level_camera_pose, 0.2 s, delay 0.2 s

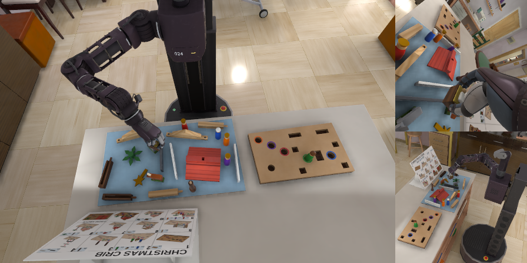R -211 705 345, -10 97 -23, 91 -1 -42, 37, tips 13 13 105, 20 62 105, 6 63 105, -9 36 47, -18 35 43. Base. Camera 1597, -6 87 48, 100 7 0
R447676336490597477591499458037t500500500i500500500m500500500r500500500l500500500 B500500500

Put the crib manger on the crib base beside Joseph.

R448676336490597478591500458022t502522495i499489497m499489497 B482614474
